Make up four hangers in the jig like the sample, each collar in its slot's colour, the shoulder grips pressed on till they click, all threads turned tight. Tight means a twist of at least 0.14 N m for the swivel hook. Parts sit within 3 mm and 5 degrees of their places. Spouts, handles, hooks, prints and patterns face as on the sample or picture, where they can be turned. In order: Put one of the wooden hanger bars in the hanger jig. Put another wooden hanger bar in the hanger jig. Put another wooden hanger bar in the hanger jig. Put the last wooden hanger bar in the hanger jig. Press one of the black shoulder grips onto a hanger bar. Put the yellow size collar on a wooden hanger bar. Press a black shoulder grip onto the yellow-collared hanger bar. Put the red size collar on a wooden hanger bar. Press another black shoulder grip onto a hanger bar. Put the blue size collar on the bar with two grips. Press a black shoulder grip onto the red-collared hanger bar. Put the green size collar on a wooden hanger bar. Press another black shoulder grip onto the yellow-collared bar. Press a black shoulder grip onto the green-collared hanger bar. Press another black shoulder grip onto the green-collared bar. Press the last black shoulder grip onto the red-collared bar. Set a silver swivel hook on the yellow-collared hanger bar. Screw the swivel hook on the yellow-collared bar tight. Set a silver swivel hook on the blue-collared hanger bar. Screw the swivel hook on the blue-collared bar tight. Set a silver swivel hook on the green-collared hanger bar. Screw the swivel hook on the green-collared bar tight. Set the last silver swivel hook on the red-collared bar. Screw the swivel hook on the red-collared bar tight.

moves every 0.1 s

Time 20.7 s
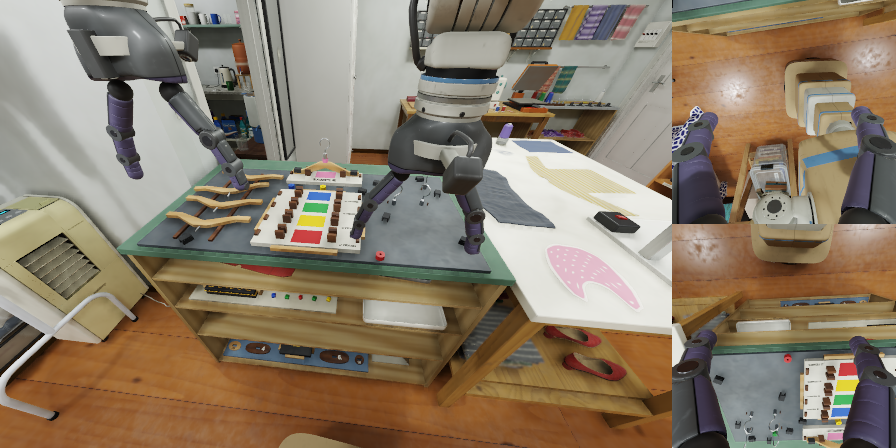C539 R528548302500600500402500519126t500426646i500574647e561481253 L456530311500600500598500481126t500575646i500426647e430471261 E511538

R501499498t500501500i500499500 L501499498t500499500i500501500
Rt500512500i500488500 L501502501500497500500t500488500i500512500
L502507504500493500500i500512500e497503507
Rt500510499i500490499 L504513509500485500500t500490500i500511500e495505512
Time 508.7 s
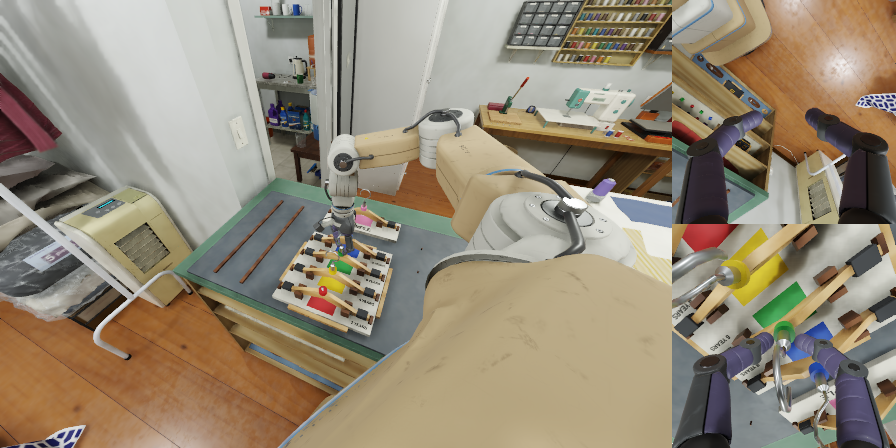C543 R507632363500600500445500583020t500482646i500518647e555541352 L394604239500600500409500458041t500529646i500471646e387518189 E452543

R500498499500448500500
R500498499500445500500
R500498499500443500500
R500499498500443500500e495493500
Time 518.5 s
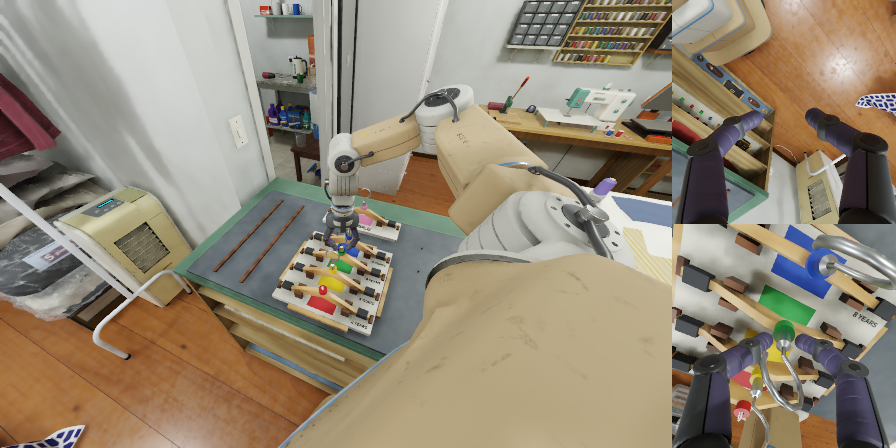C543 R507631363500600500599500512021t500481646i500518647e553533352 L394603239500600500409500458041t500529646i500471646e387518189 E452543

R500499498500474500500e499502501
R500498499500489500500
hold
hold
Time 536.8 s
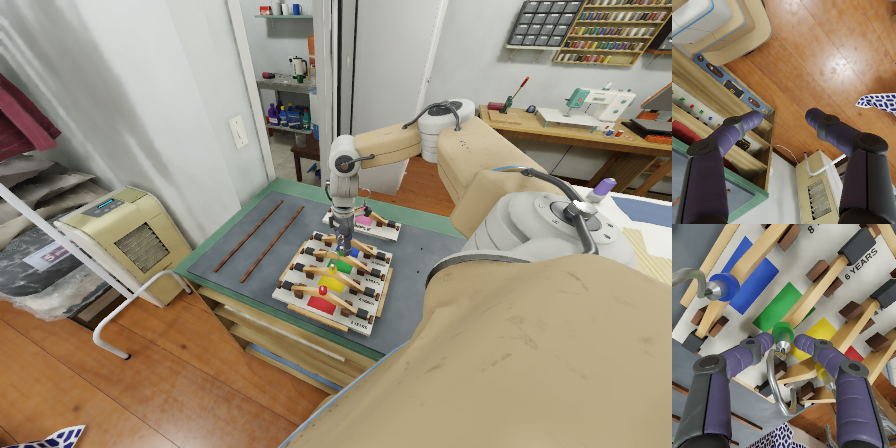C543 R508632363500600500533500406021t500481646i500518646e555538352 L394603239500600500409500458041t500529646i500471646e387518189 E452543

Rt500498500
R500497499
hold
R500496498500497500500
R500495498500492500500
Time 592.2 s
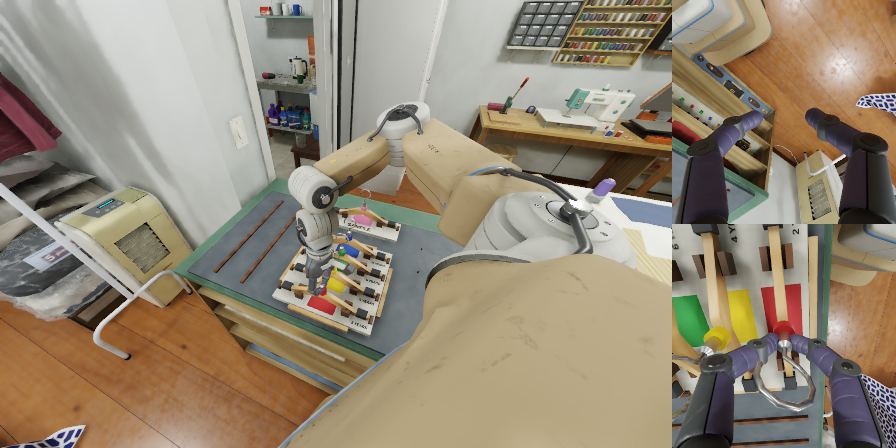C543 R494632329500600500441500419006t500489645i500511646e536539351 L394604239500600500409500458041t500529646i500471646e387518189 E452543

R501499499500558499500e499502500
R501498499500559500500e497497500
R501498499500558500500e497494500
R501498498500558500500
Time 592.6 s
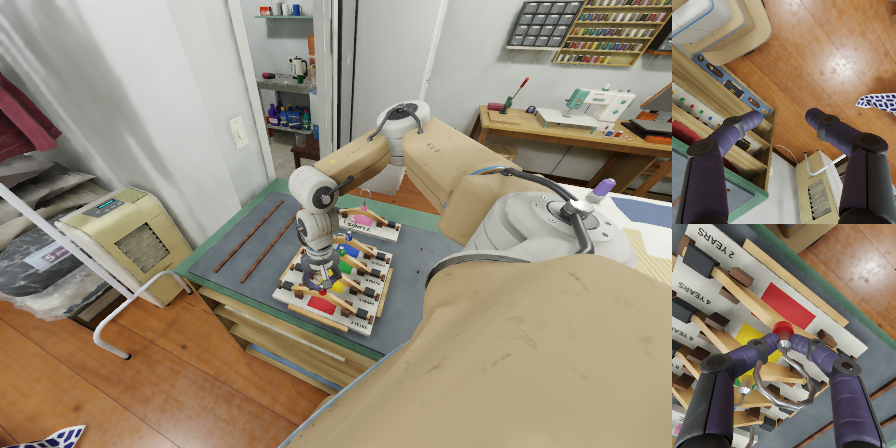C543 R494633329500600499401500489006t500489645i500511646e536539351 L394604239500600500409500458041t500529646i500471646e387518189 E452543

R501499498500556499500
R501499499500552499500
R500499499500544500500e499501500
R500498499501526500500
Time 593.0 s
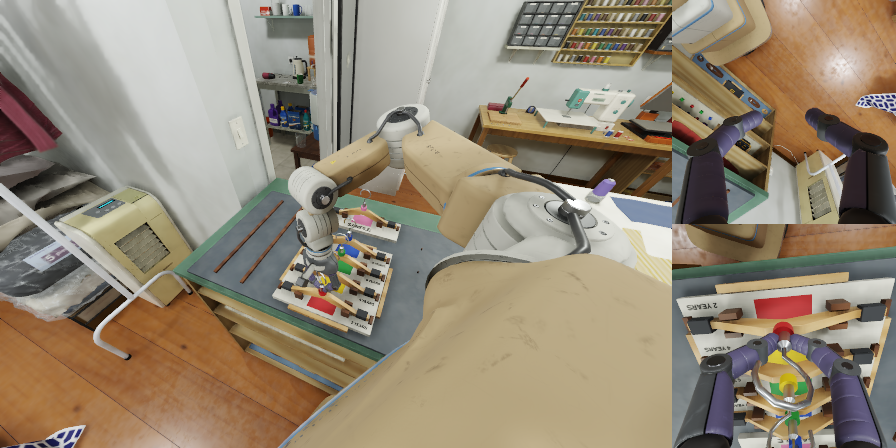C543 R494632329500600500416500554006t500489645i500511646e536540351 L394604239500600500409500458041t500529646i500471646e387518189 E452543

R501498499500511500500
R501498499500502500500
hold
Rt500523487i500465478
Rt500508497i500487495
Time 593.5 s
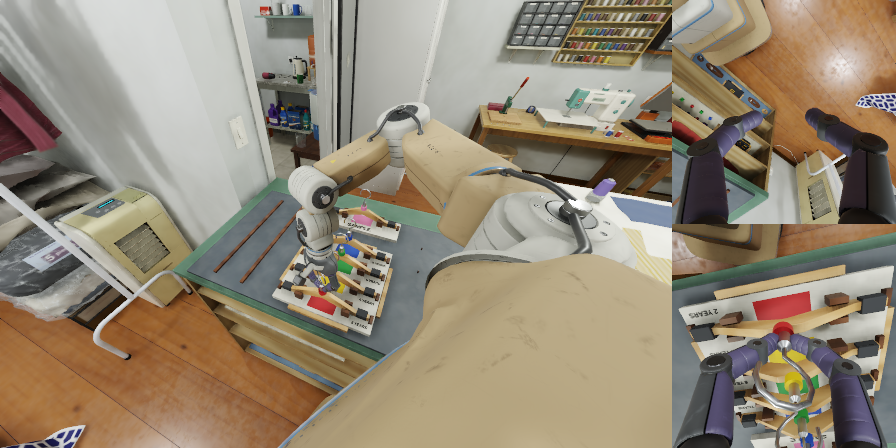C543 R494632329500600500418500557006t500489645i500511646e536539351 L394604239500600500409500458041t500529646i500471646e387518189 E452543

R500498498t500499500i500501500
Rt500497500i500503500
Rt500497500i500504500
hold
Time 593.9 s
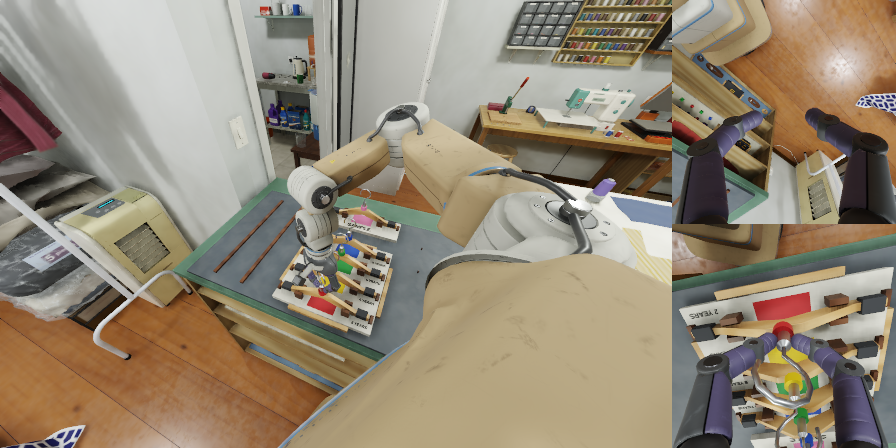C543 R494632329500600500418500557013t500485645i500514646e535539351 L394604239500600500409500458041t500529646i500471646e387518189 E452543

hold
Rt500498500i500502500
Ri500502500
R501498499t500498500
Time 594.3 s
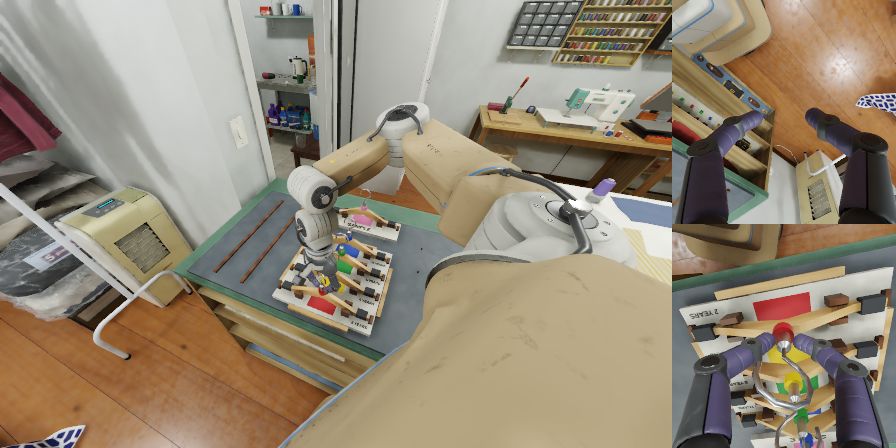C543 R494632329500600500418500557017t500483645i500517646e535539351 L394604239500600500409500458041t500529646i500471646e387518189 E452543

R501498499500497500500
R501498499500483500500i500501500
R501498499500466500500
R501498499500454500500t500499500
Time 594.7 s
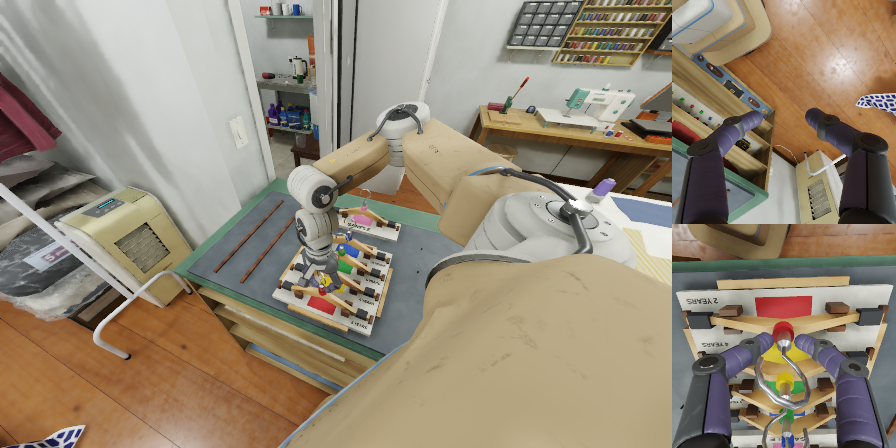C543 R494632329500600500407500537020t500482645i500518646e536539351 L394604239500600500409500458041t500529646i500471646e387518189 E452543

R501499499500446500500t500499501
R500499499500443500500e496495500
R500499499500442500500
R501498499500442500500
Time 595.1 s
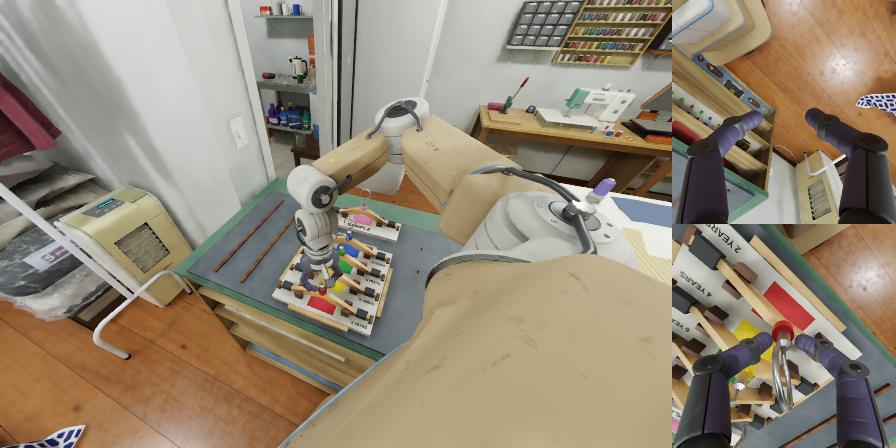C543 R494632329500600500408500460021t500481646i500518646e535537351 L394604239500600500409500458041t500529646i500471646e387518189 E452543

R501498499500442500500e498496500
R501499499500442501500
R501499499500442501500e496494498
R501499499500444500500
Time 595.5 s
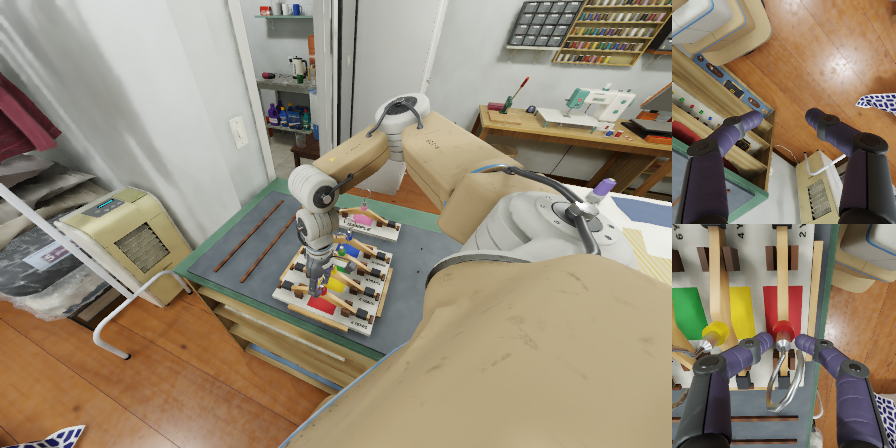C543 R494631329500600500467500406021t500481646i500518646e535535351 L394604239500600500409500458041t500529646i500471646e387518189 E452543

R500498499500442500500
R500498499500442500500
R501498499500442500500
R501499499500443500500e496495499
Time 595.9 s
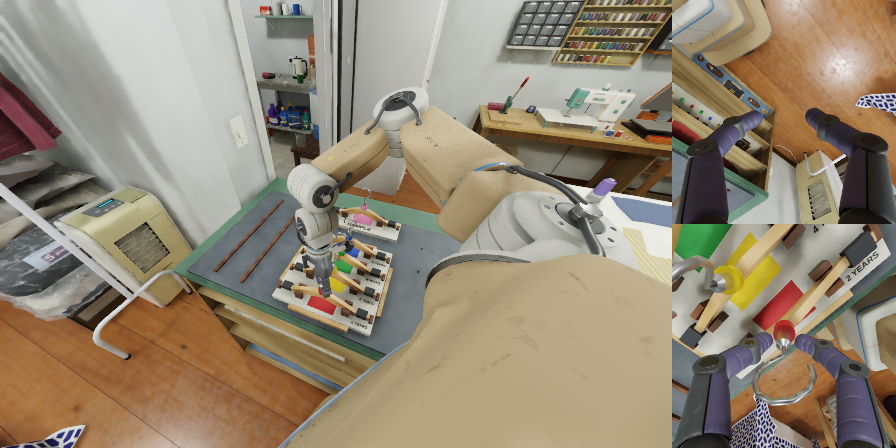C543 R494631329500600499547499412021t500481646i500518646e534534351 L394603239500600500409500458041t500529646i500471646e387518189 E452543

R501499499500443501500
R501499499500443501500
R501499499500443500500e496494499
R500498499501442500500
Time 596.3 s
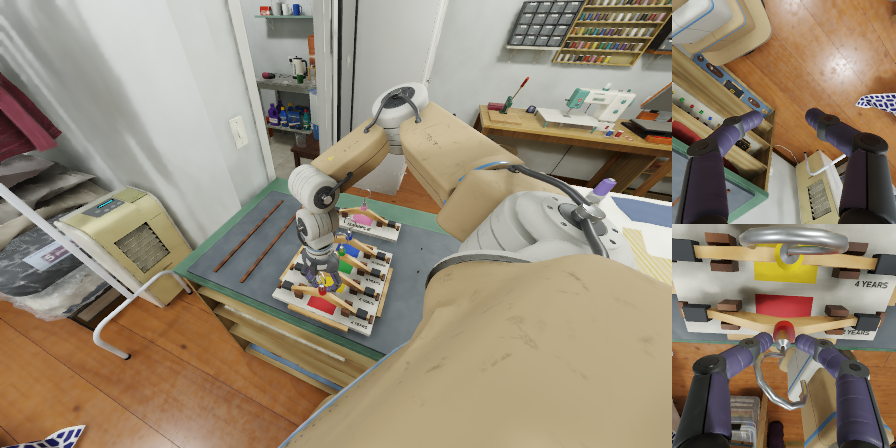C543 R494632329500600499597500474021t500481646i500518646e533532350 L394604239500600500409500458041t500529646i500471646e387518189 E452543

R500498499500443500500
R501499499500442500500e501502501
R501499499500443501500
R501499499500448501500
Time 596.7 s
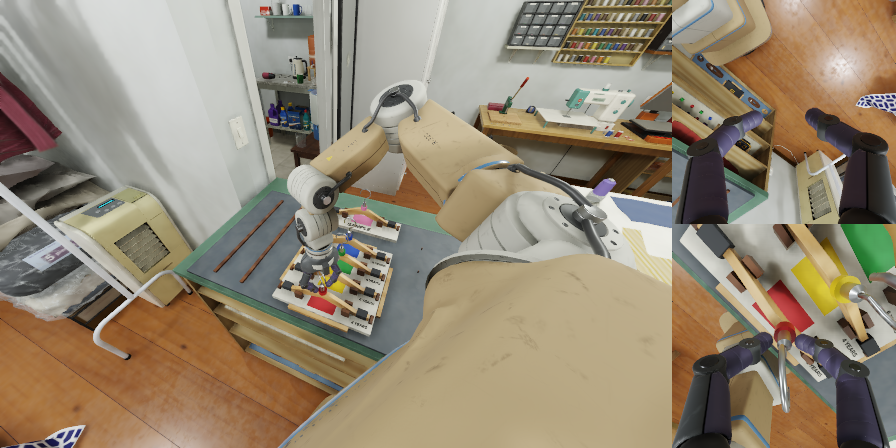C543 R494632329500600500585500552021t500481646i500518646e533531350 L394604239500600500409500458041t500529646i500471646e387518189 E452543

R501498499500457500500
R501498499500474500500
R501499499500490500500
hold
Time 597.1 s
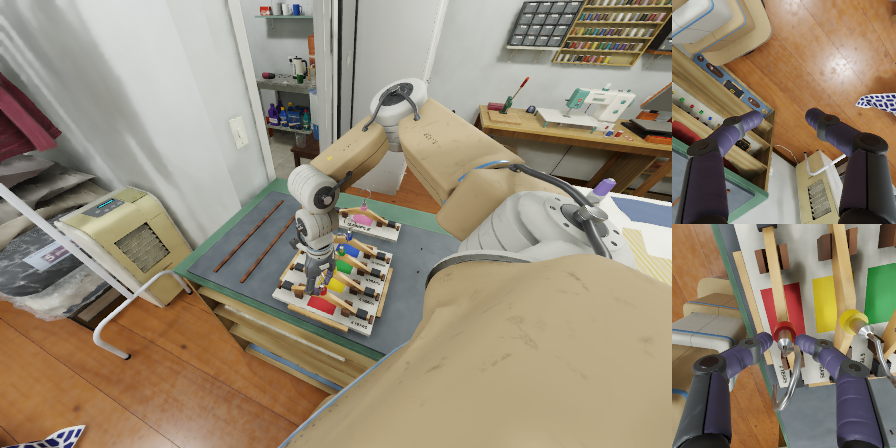C543 R494631329500600500557500582021t500481646i500518646e532531350 L394604239500600500409500458041t500529646i500471646e387518189 E452543

hold
R500499499500499500500t500506500i500496501
R500499500501498500500
R500499500501498500500t500506500i500495500
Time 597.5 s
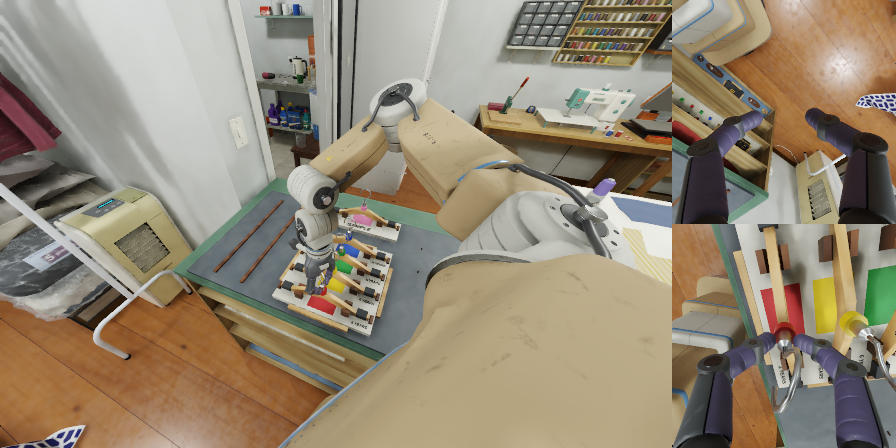C543 R493632329500600500556500583014t500485646i500516647e532531350 L394604239500600500409500458041t500529646i500471646e387518189 E452543

R501499499t500506500i500494500
Rt500503500i500494500
R501500499500503500500t500512494i500481491
R501500499500517500500t500524486i500465478
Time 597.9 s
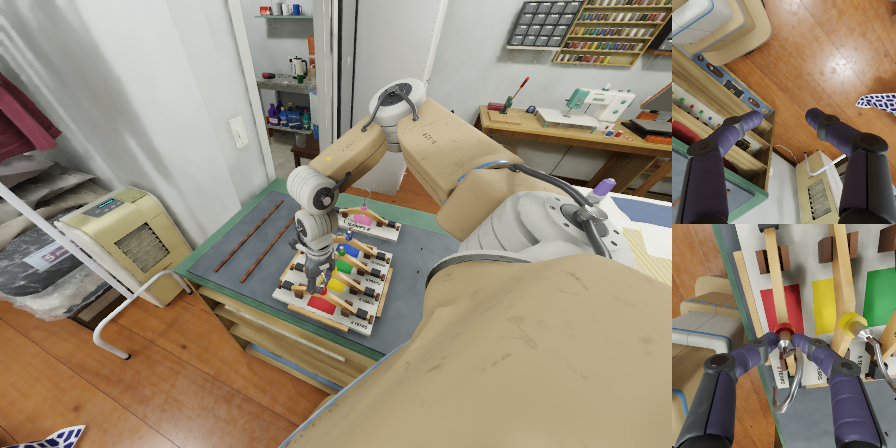C543 R494632329500600500556500583008t500488647i500513648e532531350 L394604239500600500409500458041t500529646i500471646e387518189 E452543

R501500499500534500500t500533477i500455464
R501499499500546500500t500532479i500456466
R500499499500554501500t500532479i500455466
R500498499500557501500e501504500
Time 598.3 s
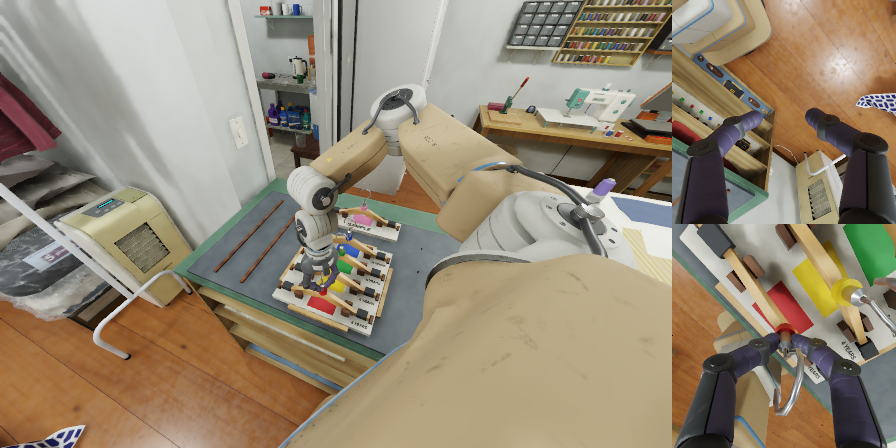C543 R494632329500600500593500537006t500490645i500512646e533533350 L394604239500600500409500458041t500529646i500471646e387518189 E452543

R501498499500557500500
R500499499500552500500
R500499499500544500500
R501499499500528500500
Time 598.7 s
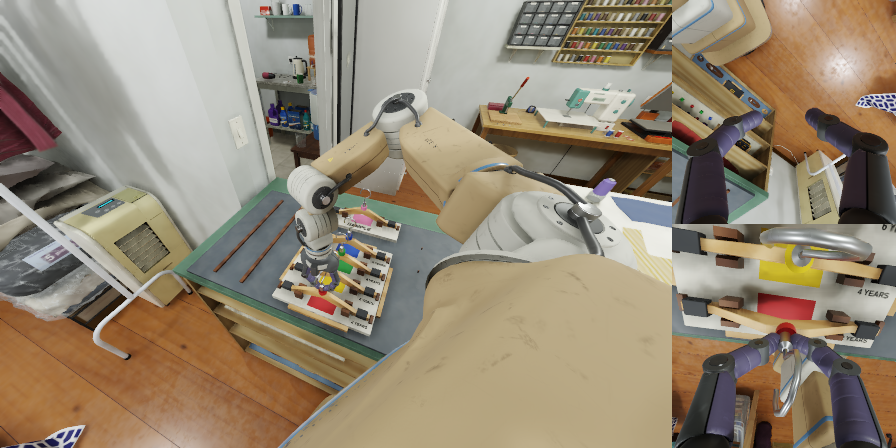C543 R493632329500600500594500465006t500490645i500512646e534535351 L394603239500600500409500458041t500529646i500471646e387518189 E452543

hold
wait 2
R501498499t500517491i500474486
Rt500501500i500499500
Rt500498500i500502500
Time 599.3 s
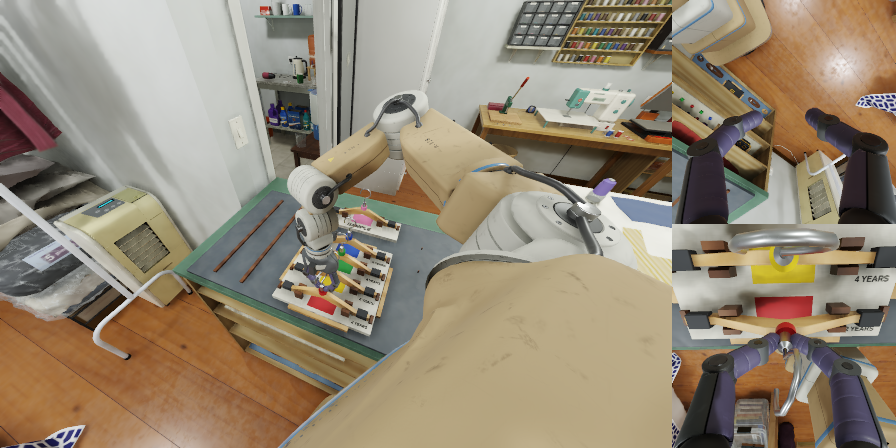C543 R494632329500600500590500457008t500489646i500513647e534535351 L394603239500600500409500458041t500529646i500471646e387518189 E452543

R500498499t500496500i500503500
Rt500493499i500506499
Rt500493500i500506500
Rt500496500i500504500
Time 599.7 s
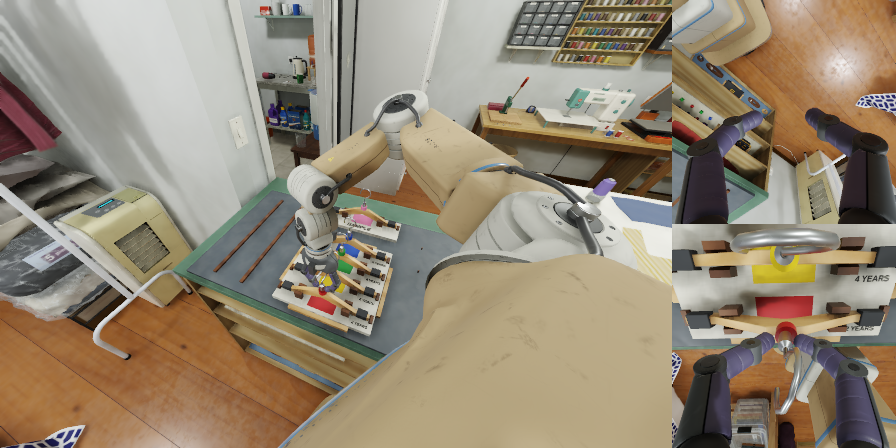C543 R493632329500600500590500457020t500481645i500518646e534535351 L394603239500600500409500458041t500529646i500471646e387518189 E452543

hold
hold
R501498499
R501496499500504500500
R501493499500510500500
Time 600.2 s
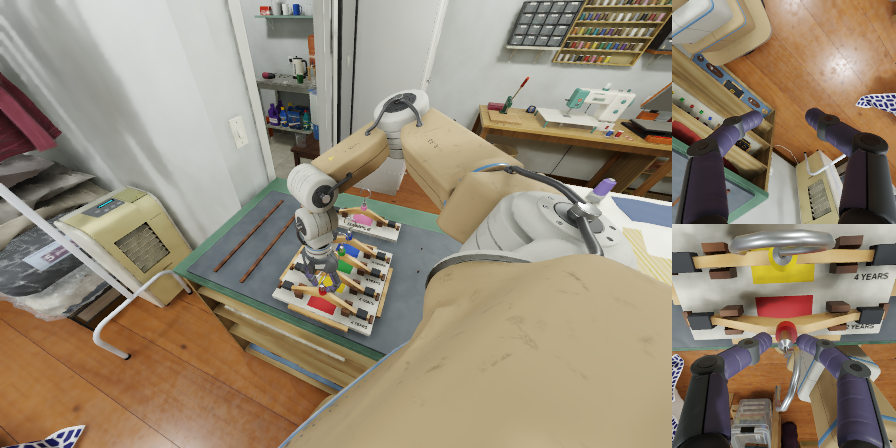C543 R493631329500600500589500454023t500480646i500520647e534535351 L394603239500600500409500458041t500529646i500471646e387518189 E452543

R501488499501517500500e500491500
R502481499501523500500
R501474499500521500500
R501470499
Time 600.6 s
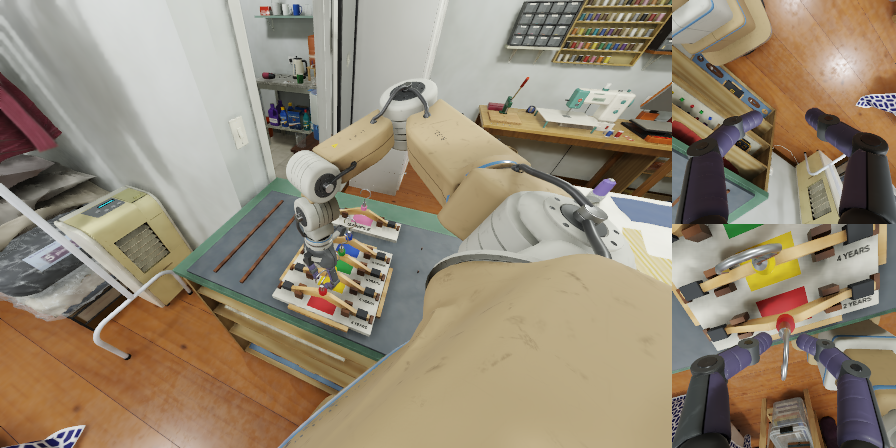C543 R494623329500600500573500431023t500480646i500520647e536530351 L394604239500600500409500458041t500529646i500471646e387518189 E452543

R501471499500503500500
R501478499e501483497
R501487498e498487497
hold
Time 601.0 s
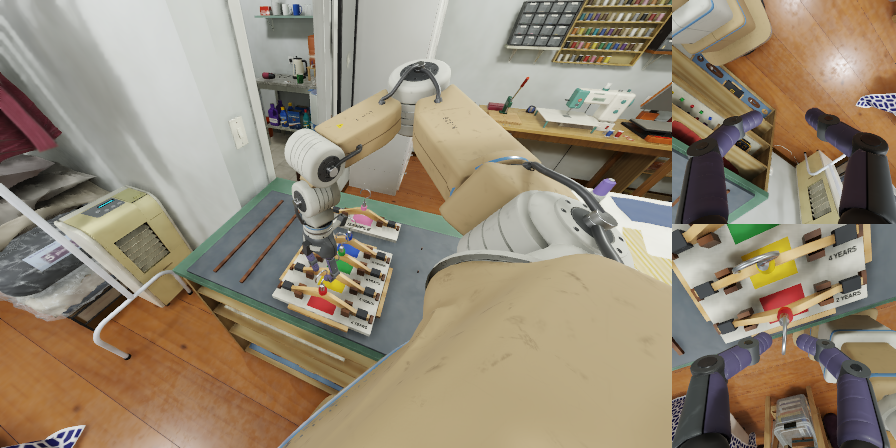C543 R494616329500600500572500431023t500480646i500520647e537524350 L394604239500600500409500458041t500529646i500471646e387518190 E452543

hold
hold
hold
R500498499t500504500i500495500
R500498499499503500500
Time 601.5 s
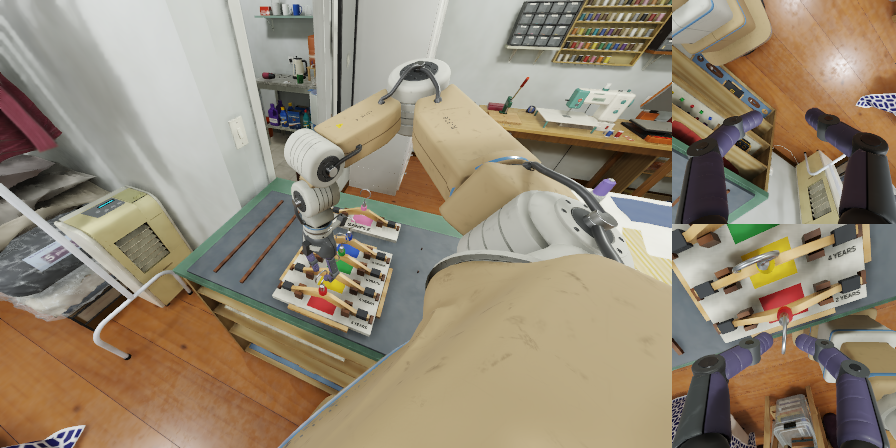C543 R494616329500600500572500431019t500482646i500518647e537524350 L394604239500600500409500458041t500529646i500471646e387518189 E452543

R500498499499515500500t500501500i500498500
R501499498500529500500t500507498i500489496
R501499498500540500500t500499500i500499499
R501499499500545500500t500506498i500490496e497495498
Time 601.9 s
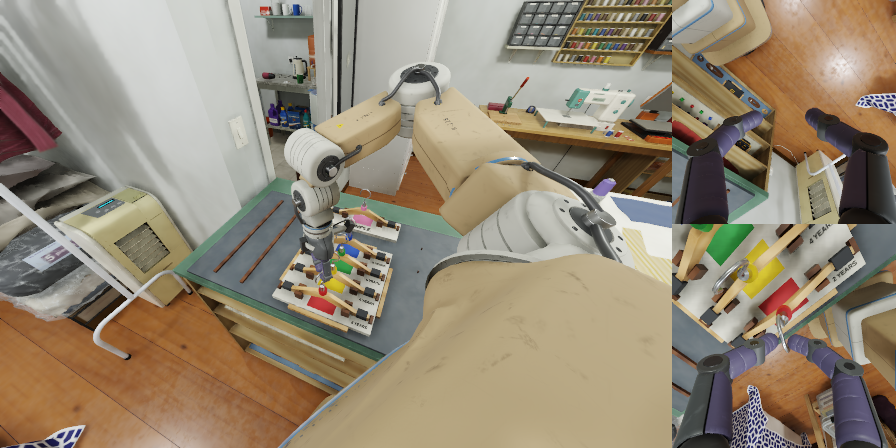C543 R494616329500600499536499407009t500486645i500512645e537525350 L394604239500600500409500458041t500529646i500471646e387518189 E452543

R501499500500549499500t500498501i500503502
R500499499500549499500t500504499i500495499
R500499498500549500500t500508497i500489496e497501499
R501499499501549500500t500507498i500490496
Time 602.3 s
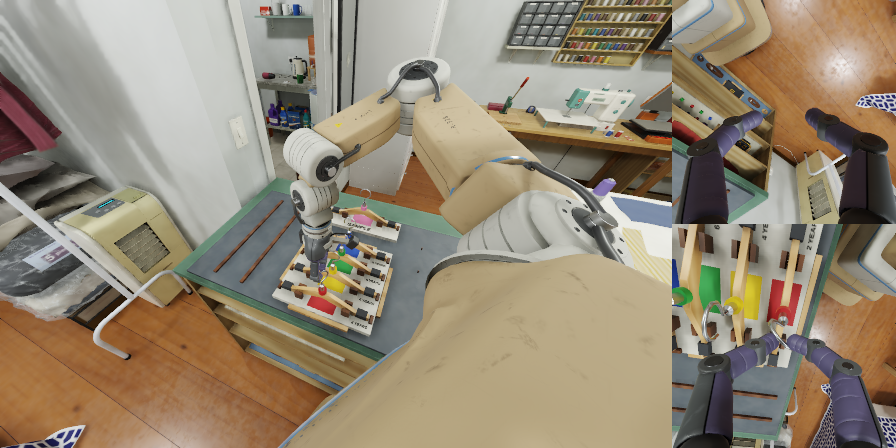C543 R494615329500600500467500405006t500487645i500510645e537523350 L394604239500600500409500458041t500529646i500471646e387518189 E452543

R501499499500549500500t500505498i500493497
R501499499500545500500t500503499i500496498
R501499499500535500500t500502500i500497499
R501500499500526500500t500501500i500498499
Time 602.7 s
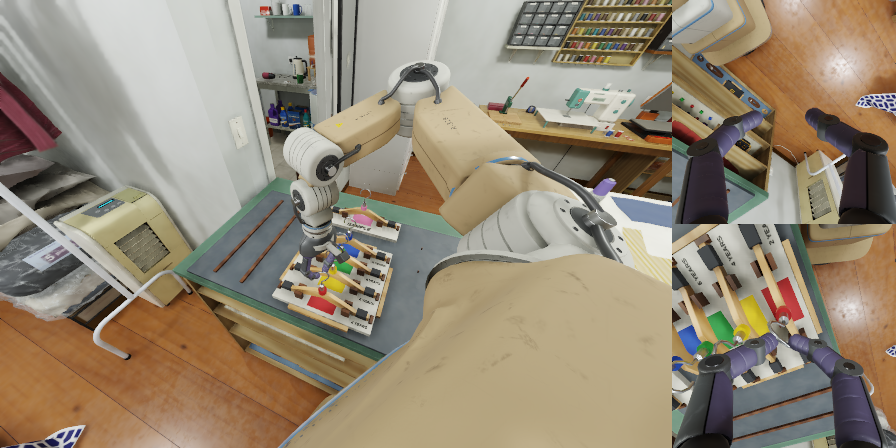C543 R493615329500600500422500438009t500486646i500512645e537524350 L394604239500600500409500458041t500529646i500471646e387518189 E452543

R501500499500521500500t500501500
R501500499500521500500t500501500i500498500e499499500
R501500499500520500500
R501500499500520500500t500502499i500496499
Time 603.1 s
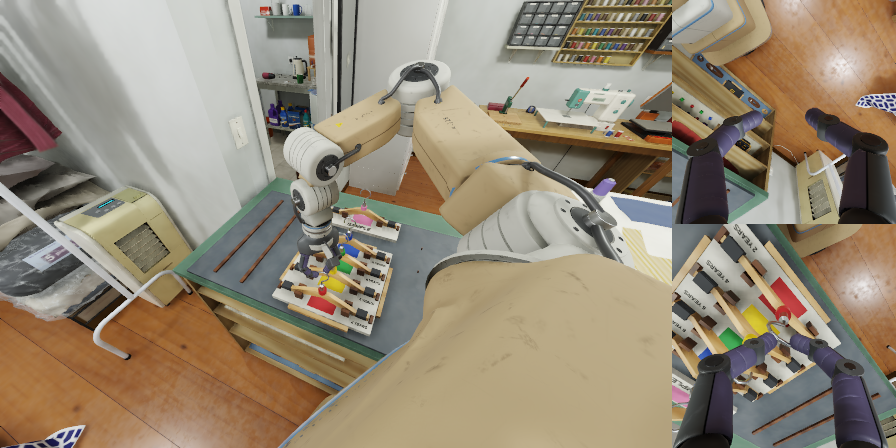C543 R493615329500600500407500462011t500485646i500513646e537524350 L394604240500600500409500458041t500529646i500471646e387518190 E452543

R501501499500521500500
R501501499500520500500t500501499i500497499e497498499
R501500499500518500500t500503500i500496499e495493497
R501500499500514500500t500505498i500492497
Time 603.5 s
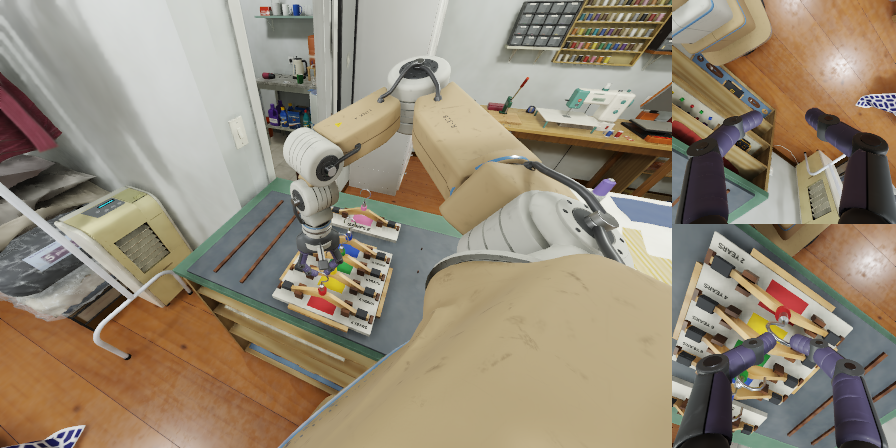C543 R493615329500600500401500487012t500485646i500513646e537523350 L394604240500600500409500458041t500529646i500471646e387518190 E452543

R502501499500509500500t500508497i500488495
Ri500489496
Rt500507498
R501501499t500508497i500487495
Rt500506498i500490496
R501499499t500502499i500497499
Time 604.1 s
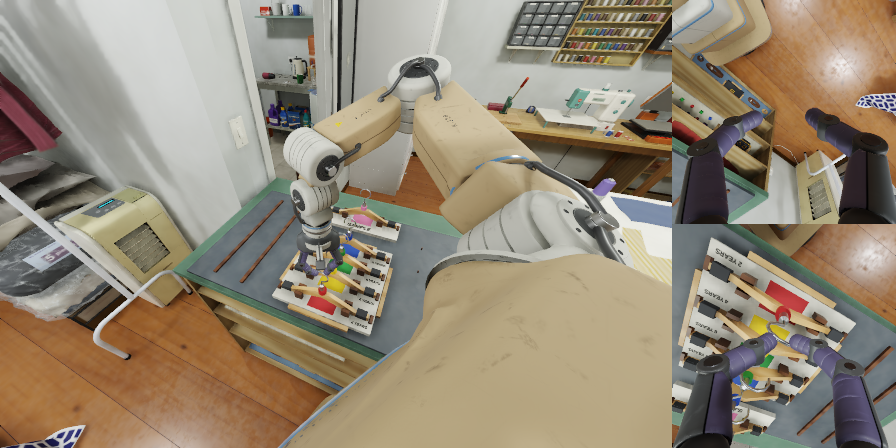C543 R493615329500600500400500492011t500485645i500513645e537522350 L394604240500600500409500458041t500529646i500471646e387518190 E452543

R501497499t500499500i500501500
R501493499t500497500i500503500
R501489499t500495500i500505500
R501491499
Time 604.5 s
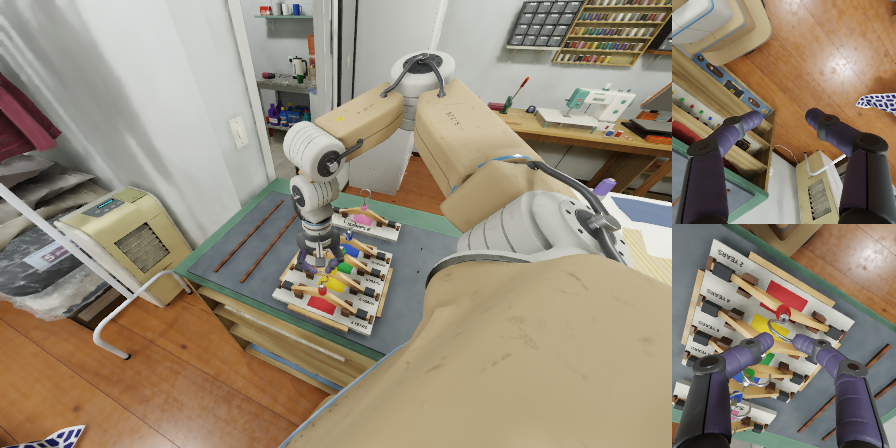C543 R494613329500600500400500492019t500481645i500517646e537521349 L394604239500600500409500458041t500529646i500471646e387518189 E452543

Rt500497500i500504500
Ri500503501
Rt500499501i500503501
R501498499t500493501i500508501
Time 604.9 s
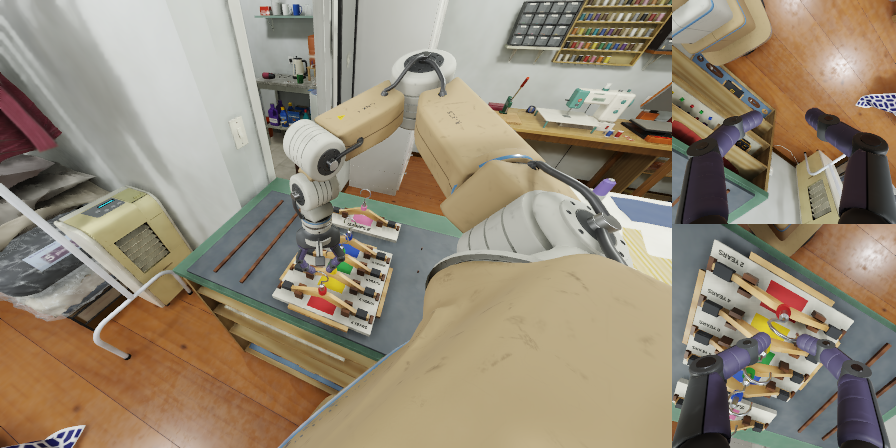C543 R494612329500600500400500492026t500478646i500521646e538521349 L394604239500600500409500458041t500529646i500471646e387518189 E452543

R501494499t500493500i500508500
R501489499t500494500
R501485499
R501482499e501484495
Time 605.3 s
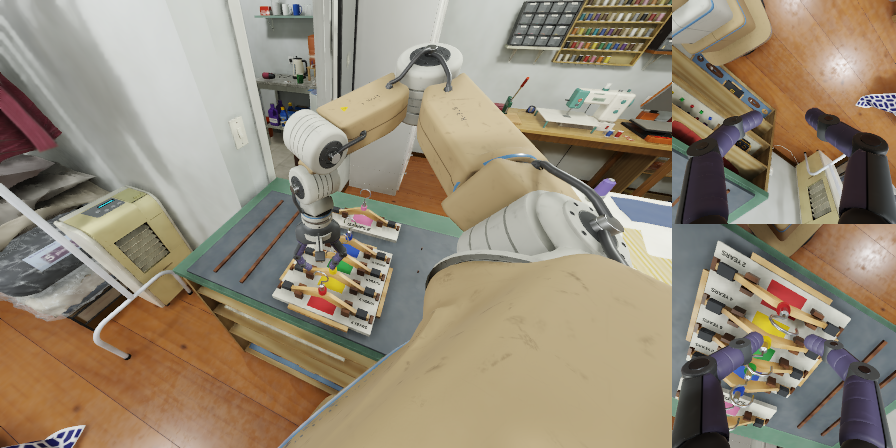C543 R494608329500600500400500492040t500472646i500528646e539519349 L394604239500600500409500458041t500529646i500471646e387518189 E452543

R500483499e500482494
R500486499e500486495
R501492499
R501496499
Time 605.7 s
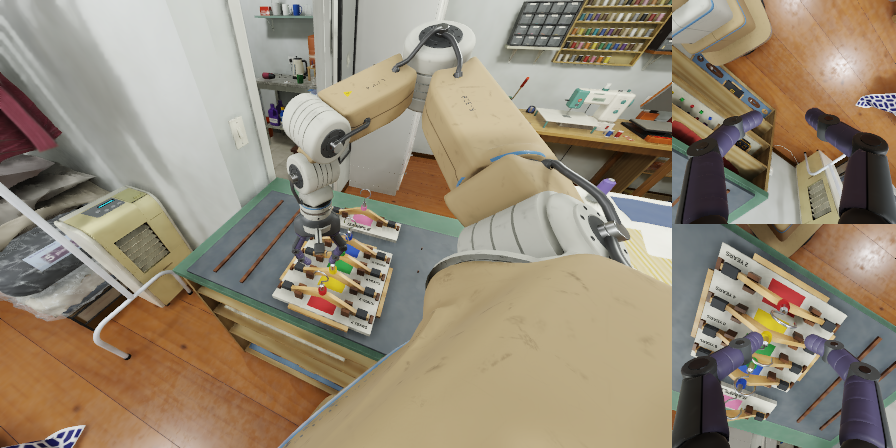C543 R494604329500600500400500492040t500471646i500528646e540513347 L394604239500600500409500458041t500529646i500471646e387518190 E452543

hold
hold
R504493498t500490500i500510500
R508485496
R512477494
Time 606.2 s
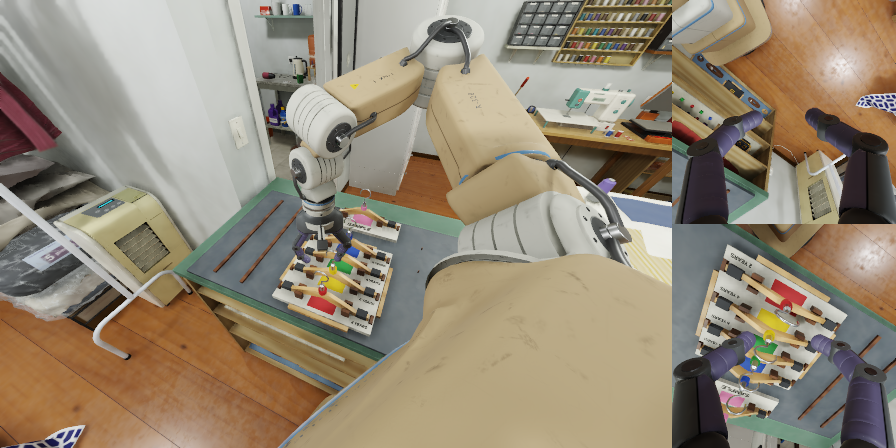C543 R496600328500600500400500492056t500463646i500536646e542511347 L394604239500600500409500458041t500529646i500471646e387518189 E452543

R515472493e516481493
R517470493e518476489
R515471493
R511478494
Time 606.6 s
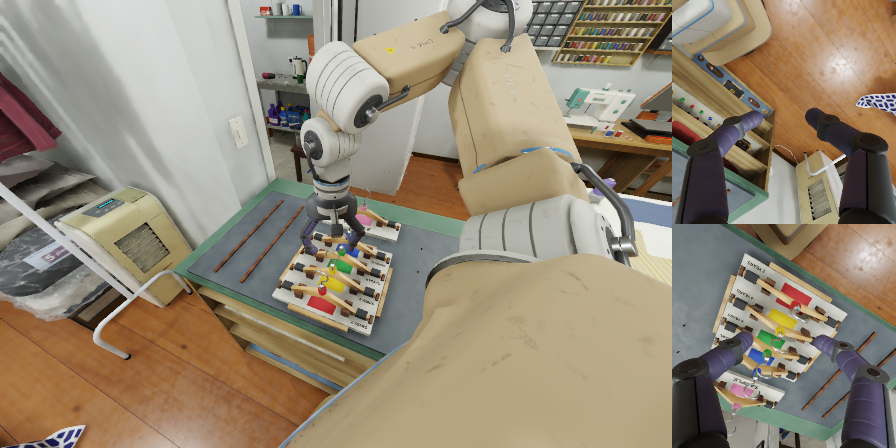C543 R501588326499600500400499492059t500462646i500538646e550503344 L394604240500600500409500458041t500529646i500471646e386518190 E452543

R508485496
R504493497
hold
hold
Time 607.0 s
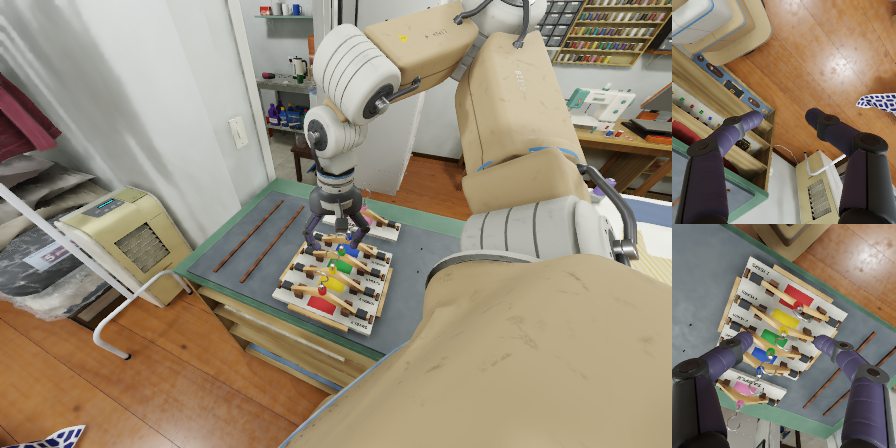C543 R503586325500600500400500492059t500462646i500538646e552502343 L394604240500600500409500458041t500529646i500471646e387518190 E452543

R501499499
hold
hold
hold
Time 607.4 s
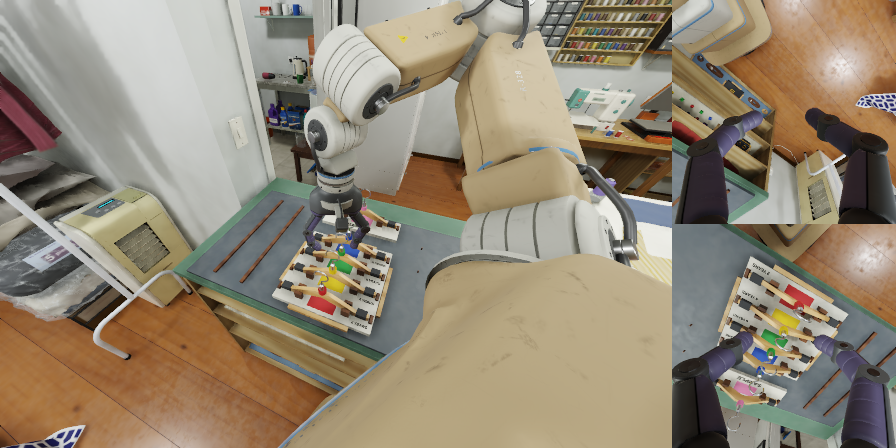C543 R503586325500600500400500492059t500462646i500538646e552502343 L394604240500600500409500458041t500529646i500471646e387518190 E452543

hold
hold
hold
hold
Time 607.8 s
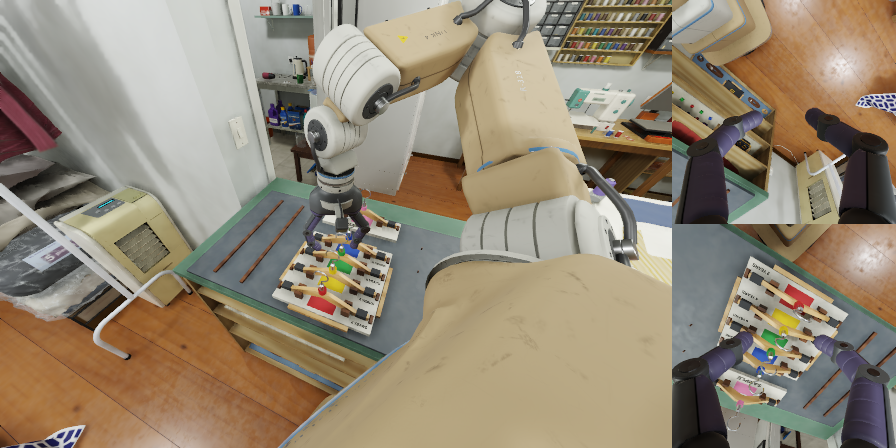C543 R503586326500600500400500492059t500462646i500538646e552502343 L394604240500600500409500458041t500529646i500471646e387518190 E452543

done
